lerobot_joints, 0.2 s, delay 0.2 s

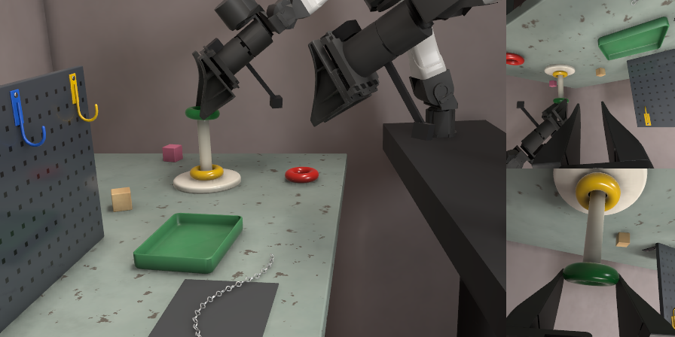R joints 14 18 104 4 90 -1, 558 -174 953, 78 20 -59, -26 97 -1, 69. L joints 31 -30 140 12 90 0, 336 134 993, 72 -44 -53, 52 86 0, 29. Camera 381 998 1168, 7 -96 -28, -100 -6 -5
{"right_j1.pos": 14.2, "right_j2.pos": 18.1, "right_j3.pos": 103.8, "right_j4.pos": 4.1, "right_j5.pos": 89.9, "right_j6.pos": -1.0, "right_grip.pos": 92, "left_j1.pos": 31.1, "left_j2.pos": -29.9, "left_j3.pos": 140.1, "left_j4.pos": 12.2, "left_j5.pos": 90.1, "left_j6.pos": -0.2, "left_grip.pos": 38}

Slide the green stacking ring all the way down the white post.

{"right_j1.pos": 14.2, "right_j2.pos": 21.2, "right_j3.pos": 108.8, "right_j4.pos": -4.2, "right_j5.pos": 89.9, "right_j6.pos": -1.0, "right_grip.pos": 79, "left_j1.pos": 31.1, "left_j2.pos": -29.9, "left_j3.pos": 140.1, "left_j4.pos": 12.2, "left_j5.pos": 90.1, "left_j6.pos": -0.2, "left_grip.pos": 38}
